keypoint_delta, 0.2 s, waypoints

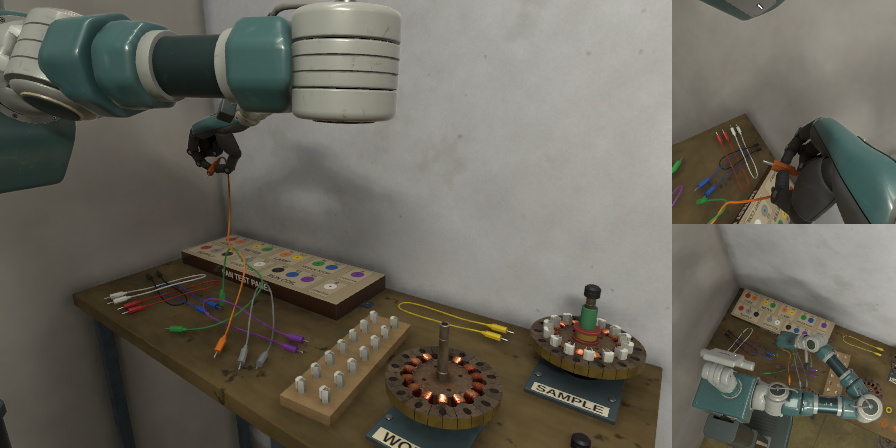R -233 118 784, -17 93 33, -91 -27 30, 1, tips 18 34 106, 19 56 108, 7 45 63, -10 43 56, -22 42 51. Base. Camera 439, -1 28 96, 100 3 0

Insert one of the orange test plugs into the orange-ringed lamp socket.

R501462488506485538514487534t501510495i501491495m500500500r500500500l500500500 B500500500
